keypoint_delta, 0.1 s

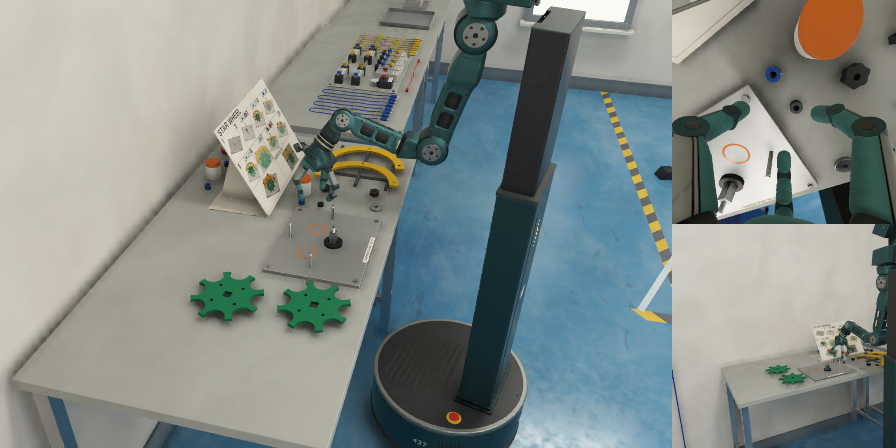R -30 995 1645, 0 100 -1, 96 0 29, 76, tips 0 -54 153, 38 22 151, -36 21 149. Base. Camera 1053, 1 56 83, 100 -2 0

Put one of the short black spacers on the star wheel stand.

R506522517517501512483500494t500510499i489494485m509495487
